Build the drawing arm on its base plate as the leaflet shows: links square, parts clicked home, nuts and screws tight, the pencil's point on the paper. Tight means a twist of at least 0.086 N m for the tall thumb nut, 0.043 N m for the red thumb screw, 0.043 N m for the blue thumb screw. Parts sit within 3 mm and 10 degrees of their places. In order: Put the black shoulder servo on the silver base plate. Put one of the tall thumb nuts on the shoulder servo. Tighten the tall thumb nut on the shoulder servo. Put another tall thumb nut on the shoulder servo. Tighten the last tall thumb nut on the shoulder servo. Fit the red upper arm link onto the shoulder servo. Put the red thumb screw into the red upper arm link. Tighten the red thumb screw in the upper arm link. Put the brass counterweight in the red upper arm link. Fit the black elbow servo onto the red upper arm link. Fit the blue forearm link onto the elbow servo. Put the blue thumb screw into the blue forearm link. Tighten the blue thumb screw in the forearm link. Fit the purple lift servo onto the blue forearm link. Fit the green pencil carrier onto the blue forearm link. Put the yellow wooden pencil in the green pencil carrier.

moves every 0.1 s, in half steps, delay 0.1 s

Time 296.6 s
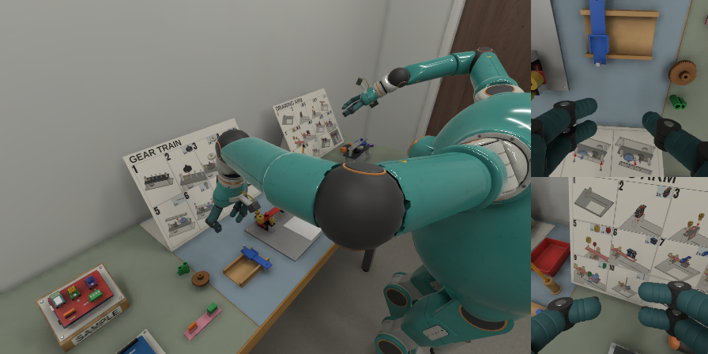C531 R583588530427564526533499594030t500476629i512523631m488523631e699539520 L476610387482596521434504425042t500530645i512471647m488471646e527545312

B503483500
B502486500
B501490500
B501494500
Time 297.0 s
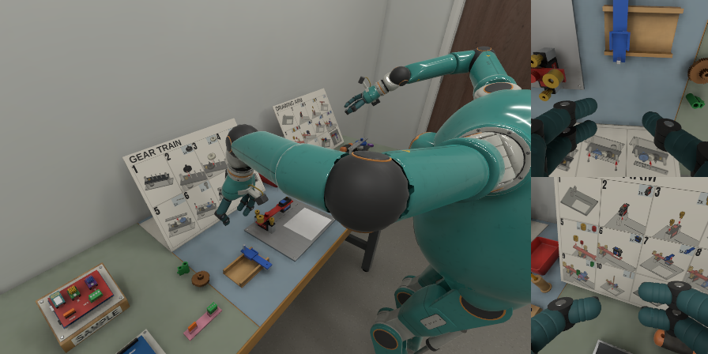C531 R586589536427564526533500594030t500476629i512523631m488523631e703539525 L479610392482596521434504425042t500530645i512471647m488471646e530545318

hold
L498502499
hold
hold
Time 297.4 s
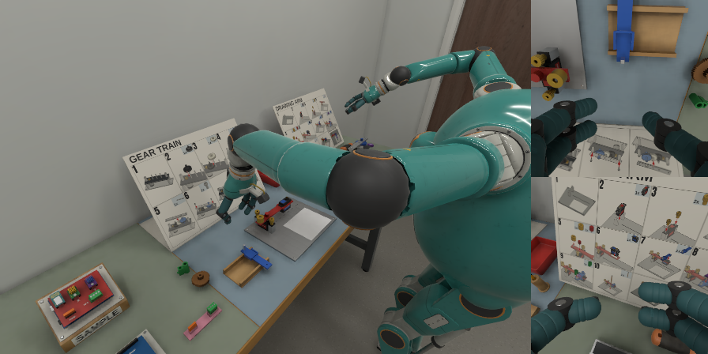C531 R587588536428564526533499594030t500476629i512523631m488523631e703539525 L479610392482596521434504425042t500530645i512471647m488471646e530545318

hold
hold
hold
L512522489494500492500
